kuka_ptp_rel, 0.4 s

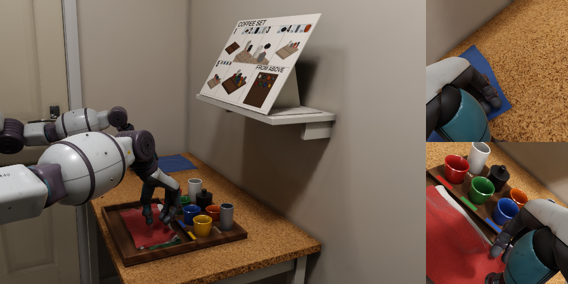R joints 28 61 -25 111 49 -66 28, 598 -390 85, -14 2 -99, 99 10 -14, 26, tips 21 35 153, 30 81 155, 6 81 155. L joints 46 22 -26 83 30 -73 8, 792 189 30, -10 1 -99, -96 25 10, 56, tips 21 -20 153, 30 -96 155, 6 -97 155. Torso joints 537. Base. Camera 190 -1264 570, 55 80 -26, 83 -56 4

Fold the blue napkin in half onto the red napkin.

R: PTP_REL {A1 0.12, A2 -0.09, A3 -0.06, A4 -0.08, A5 -0.02, A6 -0.08, A7 -0.04}
R: GRIP(26.2)
L: PTP_REL {A1 -0.22, A2 -0.19, A3 -0.10, A4 -0.82, A5 -0.13, A6 0.89, A7 -0.28}
L: GRIP(56.1)
